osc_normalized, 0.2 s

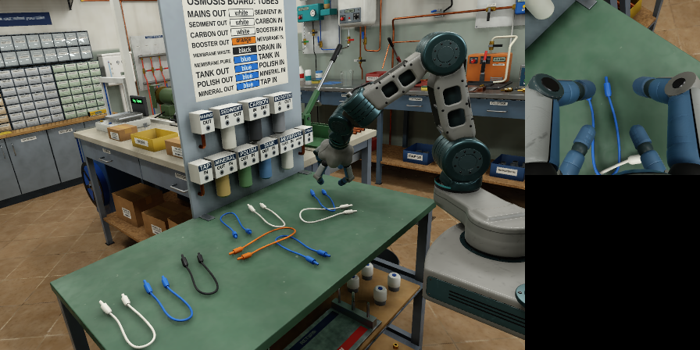R 572 -65 99, 46 -38 -80, -87 -1 -49, 67, tips 0 -40 158, 46 0 158, 0 45 158, -46 0 158. Base. Camera -134 903 538, 69 -64 -34, -70 -71 -8

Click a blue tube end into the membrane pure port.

[0.024, 0.035, -0.079, -0.154, 0.046, 0.140, 0.37, 0.000, 0.007, 0.000, -0.044, 0.000, 0.000, 0.000, -0.044, 0.000, 0.044, 0.000, 0.000, 0.000, 0.000, 0.000]
